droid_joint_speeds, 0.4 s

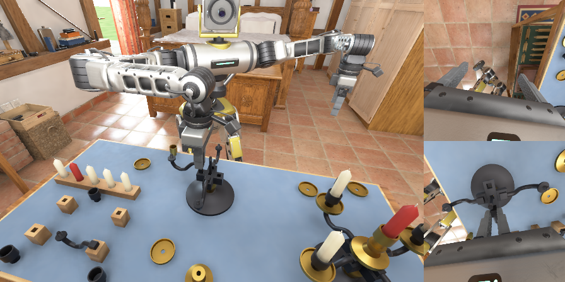R joints 104 49 -98 99 100 -92 -5, 455 -224 137, 0 0 -100, 82 -58 0, 13. L joints 123 74 -110 114 -77 98 -100, 370 340 166, 0 0 -100, 66 -75 0, 110. Torso joints 351. Base. Camera 828 -345 488, -75 31 -59, 37 93 1

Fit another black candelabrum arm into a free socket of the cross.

[-0.08, 0.02, -0.03, 0.05, -0.09, 0.08, 0.03, 1.00, 0.00, 0.00, 0.00, 0.00, 0.00, 0.00, 0.00, 0.00, 0.000, 0.000, 0.000, 0.000]
